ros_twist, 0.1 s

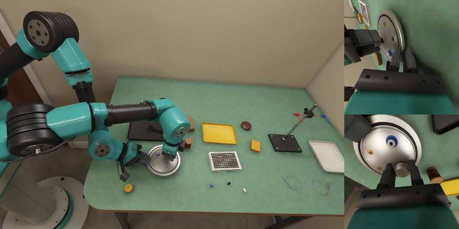R 799 48 45, 0 0 -100, 26 97 0, 35. L 699 20 22, 80 7 -60, -60 -6 -80, 12. Camera 758 -342 708, 5 67 -74, 100 3 9

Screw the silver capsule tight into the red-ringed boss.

right_twist: {linear: {x: -0.001, y: 0.001, z: -0.006}, angular: {x: -0.01, y: 0.04, z: 0.80}}
right_gripper: {position: 0.035}
left_twist: {linear: {x: 0.000, y: 0.000, z: 0.000}, angular: {x: 0.00, y: 0.00, z: 0.00}}
left_gripper: {position: 0.009}
